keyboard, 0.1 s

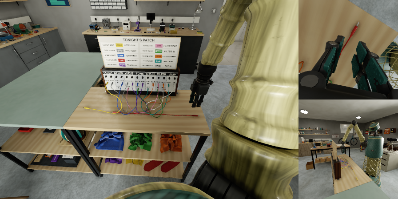R 278 505 567, -1 100 1, 14 1 -99, 28. Base. Head -37 40. Camera 622, 0 65 76, 100 0 0

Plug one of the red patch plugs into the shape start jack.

> d1 f17 s1 e3
